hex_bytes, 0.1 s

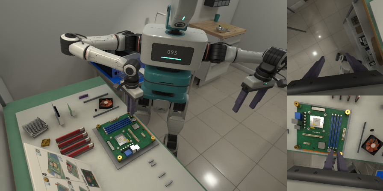R -25 620 633, 0 100 -1, -60 1 80, 14. L 507 505 579, 0 100 0, -95 0 -31, 90. Base. Camera 703, 4 63 78, 100 -7 0

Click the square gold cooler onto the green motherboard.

90E8367EA80180483CC728008008008008008004CF800800800
